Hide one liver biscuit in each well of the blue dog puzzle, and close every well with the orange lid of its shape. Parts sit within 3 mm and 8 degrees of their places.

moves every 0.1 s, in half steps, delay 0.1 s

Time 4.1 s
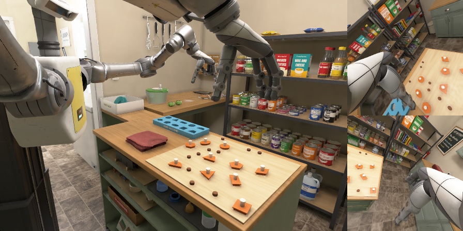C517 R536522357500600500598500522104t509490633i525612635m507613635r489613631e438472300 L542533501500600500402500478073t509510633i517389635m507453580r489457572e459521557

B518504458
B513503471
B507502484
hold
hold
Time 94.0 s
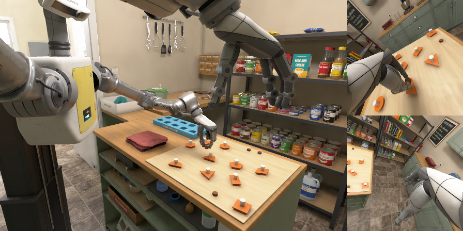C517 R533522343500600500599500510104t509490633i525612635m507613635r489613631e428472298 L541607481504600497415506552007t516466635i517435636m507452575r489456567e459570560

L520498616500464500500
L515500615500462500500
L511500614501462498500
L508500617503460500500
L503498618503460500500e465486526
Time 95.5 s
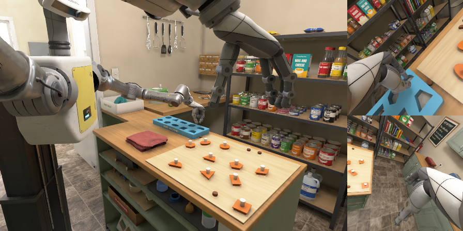C517 R533522343500600500599500510104t509490633i525612635m507613635r489613631e428472298 L540607572505600501409505458000t517462634i517439634m507452575r489456567e428560581

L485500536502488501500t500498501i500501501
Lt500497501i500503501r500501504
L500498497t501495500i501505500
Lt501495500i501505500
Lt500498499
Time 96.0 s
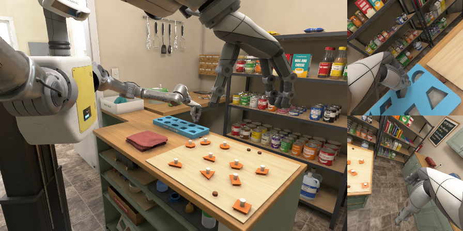C517 R533522343500600500599500510104t509490633i525612635m507613635r489613631e428472298 L538607579504600502413505451000t517458635i518443636m506453580r489457571e425559582

L501498496t500498499i500503499
L514498485502498501500t499505499i499495500
L528498471503494502500t498513500i498481502
L537498448508490503500t497517500i498478501
L538500434511484506500i499480500
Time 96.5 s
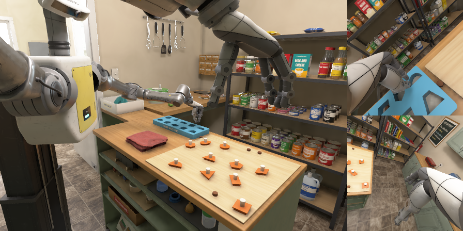C517 R532522343500600500599500510104t509490633i525612635m507613635r489613631e428472298 L542607575503600504414505449005t516466634i517437637m506453580r489457571e429560580

L529502426514480508500
L515506428514480511500i500495498
L503514437513480510500
L496520449511484509500
L492524464508488506500
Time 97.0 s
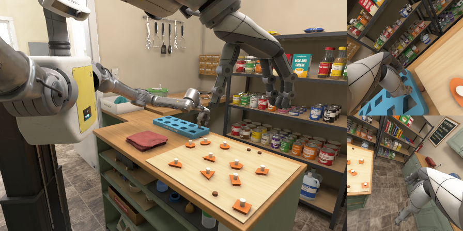C517 R533522343500600500599500510104t509490633i525612635m507613635r489613631e428472298 L546610558494599515424505435023t514476634i517422635m506453580r489457571e446568569

L493526480504494505500e519512482
L496524489e510506490
L497516498
L497508500500500500500
hold
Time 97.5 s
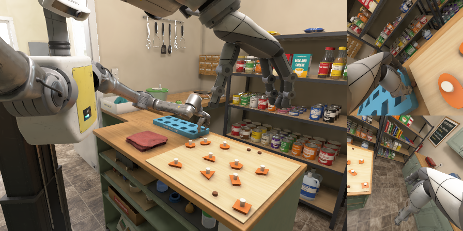C517 R533522343500600500599500510104t509490633i525612635m507613635r489613631e428472298 L546616554491598517426505433023t514476634i517422635m506453580r489457571e449572565

hold
L497520508500498500500t500497500
L496542512t501494500i499503500
L493550512t501493500i499504500
L493544510501500498500t501494500
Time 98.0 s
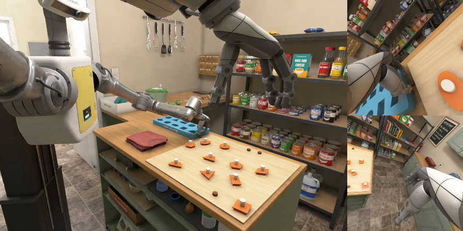C517 R533522343500600500599500510104t509490633i525612635m507613635r489613631e428472298 L545621556490598517427505432018t515473635i516423635m506453580r489457571e449574564

L494528505t501495500i500504500
L496514502t501496500i500505500
Lt501496500
Lt501496500i500505500
Lt501495500i500505500
